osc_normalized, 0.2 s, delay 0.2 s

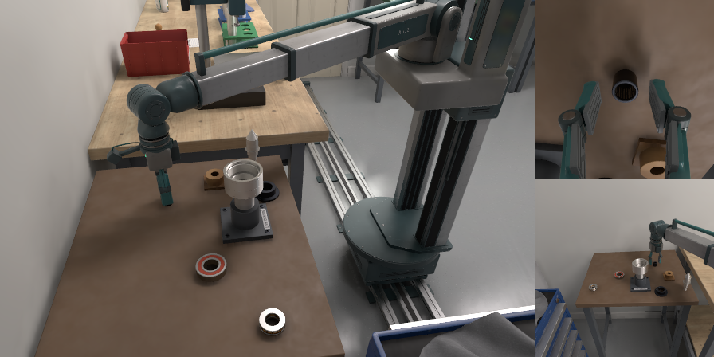R 881 448 35, 0 0 -100, 20 -98 0, 47. Camera 753 1239 628, -12 -80 -59, -99 15 0

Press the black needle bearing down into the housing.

[0.000, 0.000, 0.000, 0.000, 0.000, 0.000, 0.55]
